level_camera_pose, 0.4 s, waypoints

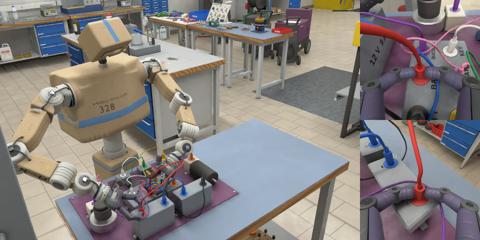R -163 800 898, 87 50 -7, -8 -2 -100, 9, tips 0 -14 129, 0 12 130. L -161 848 1069, -63 53 -57, -66 3 75, 9, tips 0 13 130, 0 -12 131. Base. Camera 906, -2 44 90, 100 4 0
R459700474587550493492498400009t500500500i500500500 L460712517437553443434503575009t500500500i500500500 B500500500

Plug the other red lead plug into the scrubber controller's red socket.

R460701475586550493492499400000t500522482i500467469 L460715517437553443434502575000t500476480i500536466
